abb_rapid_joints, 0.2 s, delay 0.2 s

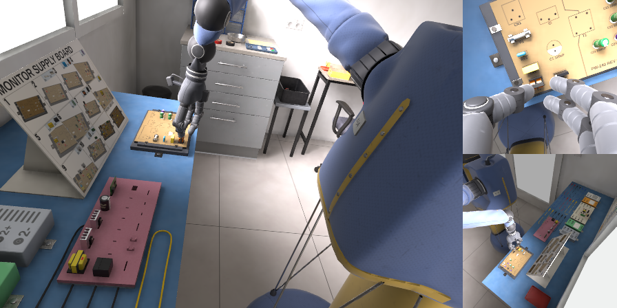R joints 126 44 -127 134 -67 5 -81, 590 -240 71, 10 -3 -99, -26 -97 0, 17, tips 0 -19 176, 15 23 178, -15 17 178. Torso joints 577. Camera 427 577 531, 0 -84 -53, -98 -11 17
MoveAbsJ [126.0,43.6,-127.0,133.6,-66.6,5.0,-81.3], vmax, fine, tool0;
g_MoveTo 16.7;
Set_thumb [0.0,-19.3,176.4];
Set_index [15.2,23.0,178.2];
Set_middle [-15.2,16.7,178.1];
Set_torso [577.5];

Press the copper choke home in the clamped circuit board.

MoveAbsJ [124.0,48.2,-124.4,133.8,-66.6,3.8,-84.1], vmax, fine, tool0;
g_MoveTo 3.1;
Set_thumb [0.0,-12.7,176.3];
Set_index [15.2,14.4,178.3];
Set_middle [-15.2,8.7,178.1];
